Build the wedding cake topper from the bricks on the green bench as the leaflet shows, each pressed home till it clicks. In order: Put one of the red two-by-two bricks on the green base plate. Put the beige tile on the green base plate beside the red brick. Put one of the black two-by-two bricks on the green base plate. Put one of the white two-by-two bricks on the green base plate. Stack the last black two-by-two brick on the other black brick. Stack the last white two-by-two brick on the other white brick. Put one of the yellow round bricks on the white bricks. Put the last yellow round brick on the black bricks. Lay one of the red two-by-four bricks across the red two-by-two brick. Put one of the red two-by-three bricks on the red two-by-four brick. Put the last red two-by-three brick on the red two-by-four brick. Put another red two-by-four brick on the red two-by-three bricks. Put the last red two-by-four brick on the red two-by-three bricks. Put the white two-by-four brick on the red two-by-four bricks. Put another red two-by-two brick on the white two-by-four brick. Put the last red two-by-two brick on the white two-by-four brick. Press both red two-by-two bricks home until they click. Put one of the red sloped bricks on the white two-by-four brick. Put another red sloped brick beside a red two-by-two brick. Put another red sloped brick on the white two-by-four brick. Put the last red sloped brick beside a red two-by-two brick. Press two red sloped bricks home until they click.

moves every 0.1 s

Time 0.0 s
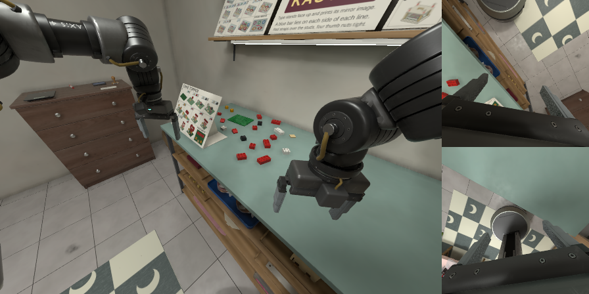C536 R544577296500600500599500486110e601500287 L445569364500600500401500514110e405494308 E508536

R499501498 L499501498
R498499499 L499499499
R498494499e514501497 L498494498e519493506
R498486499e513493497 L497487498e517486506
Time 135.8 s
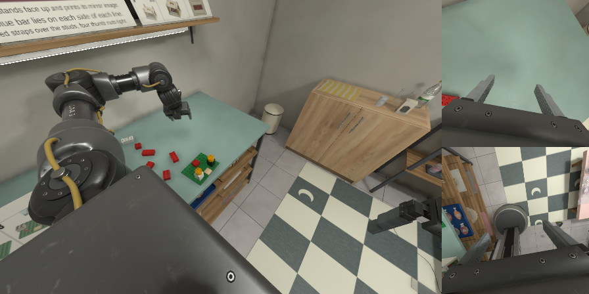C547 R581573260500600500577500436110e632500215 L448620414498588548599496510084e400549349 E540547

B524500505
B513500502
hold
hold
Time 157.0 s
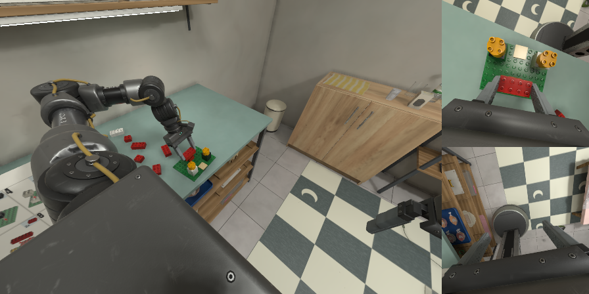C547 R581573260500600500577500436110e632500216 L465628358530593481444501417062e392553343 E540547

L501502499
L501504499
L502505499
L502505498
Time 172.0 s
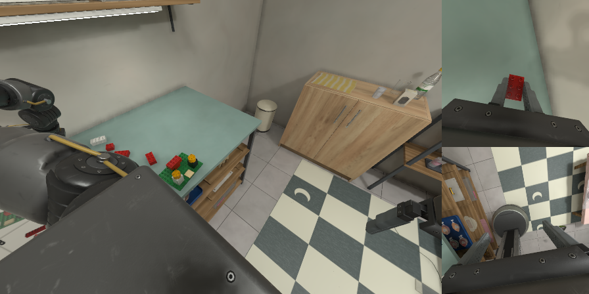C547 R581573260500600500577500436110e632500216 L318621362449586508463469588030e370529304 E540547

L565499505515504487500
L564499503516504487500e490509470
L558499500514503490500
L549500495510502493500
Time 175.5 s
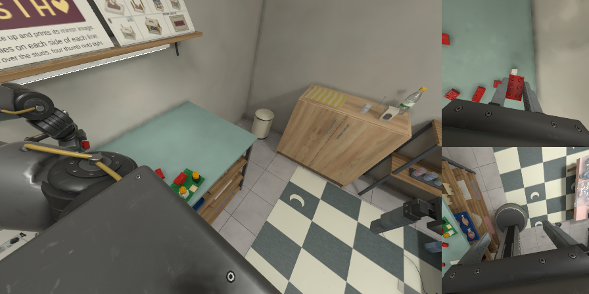C547 R581572259500600500577500436110e632500214 L349618359462587530462455581030e366526282 E540547

R502486499e489474523 L502486499e498490512
R501493499 L502492499
hold
R502501499
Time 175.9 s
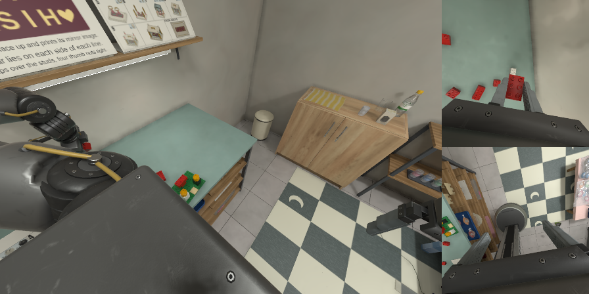C547 R581574259500600500577500436110e633500215 L349620359462587530462455581030e366526282 E540547

hold
hold
hold
L508512497499500500500
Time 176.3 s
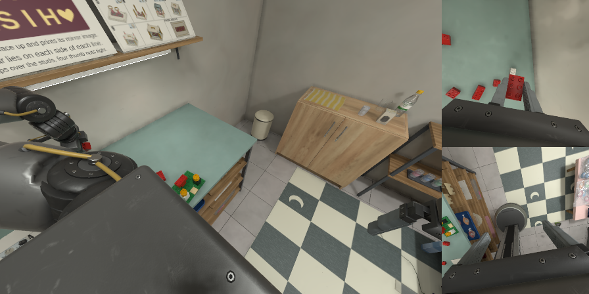C547 R581573259500600500577500436110e633500215 L349620359462587530462455581030e366526283 E540547

L514526494
L522543492498500500500
L529553490497499500500
L539556493495498499500e504535549
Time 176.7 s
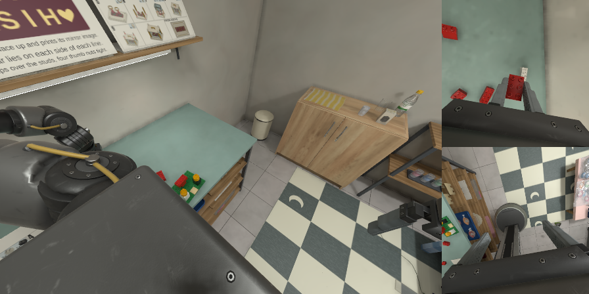C547 R581573259500600500577500436110e633500215 L358638356462588527462458582030e366532289 E540547

L548551497493496499500e510536559
L555543504490495499500
L560536508488494499500
L564530510486493499500
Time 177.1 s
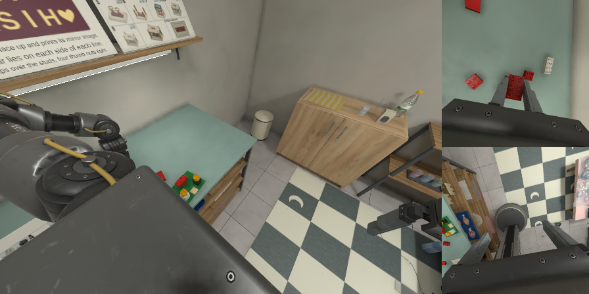C547 R581574259500600500577500436110e633500215 L378655358462592513455469584030e372545314 E540547

L566523509485491499500
L568516508485489500500
L569511505485488500500
L571505503484486501500
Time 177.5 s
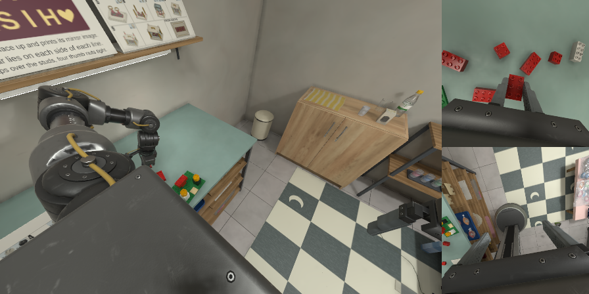C547 R581574259500600500577500436110e633500215 L404661361462592490444486581030e391556340 E540547

L571499500484485502500e563519548
L573494497484484503500e569508545
L571490494485483504500e571498539
L569486487485482506500e571497532
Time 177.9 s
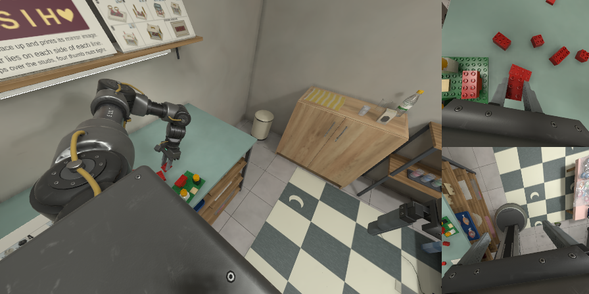C547 R581573259500600500577500436110e633500215 L432658360464585462427499568030e417560358 E540547

L566485479486482507500e566497524
L554493474488485507500e555500515
L538502475491488506500e540504508
L521511481495493503500e524507504
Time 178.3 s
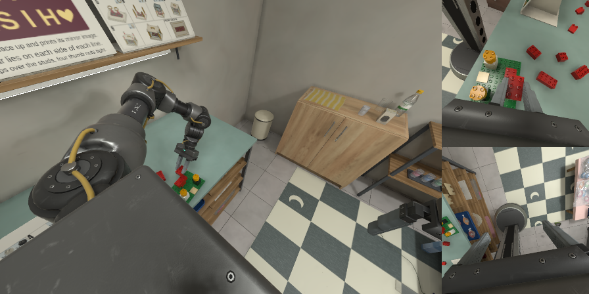C547 R581573259500600500577500436110e632500215 L451656352465575444415500553030e441558366 E540547

L509514488498496501500e512509502
L502510494499499500500
L500504497
hold
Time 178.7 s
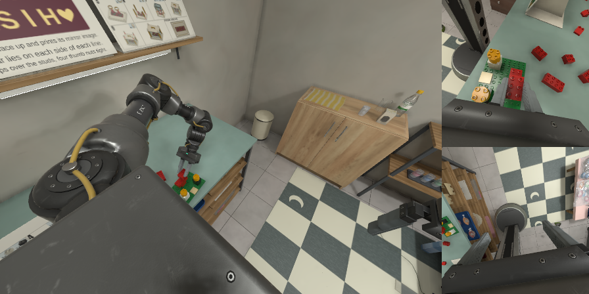C547 R581573259500600500577500436110e633500215 L452659351466574442414501552030e445560366 E540547

hold
hold
hold
L500501497
hold
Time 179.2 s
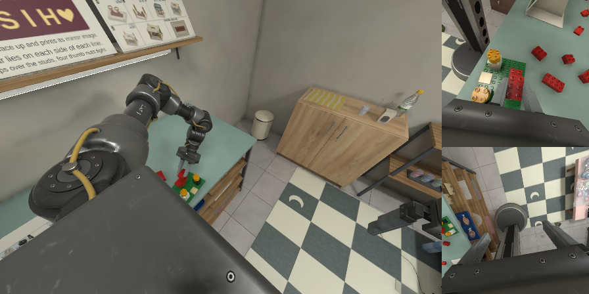C547 R581573259500600500577500436110e633500215 L452659350466574442414501552030e445560366 E540547

hold
hold
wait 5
L501503499
L501506500
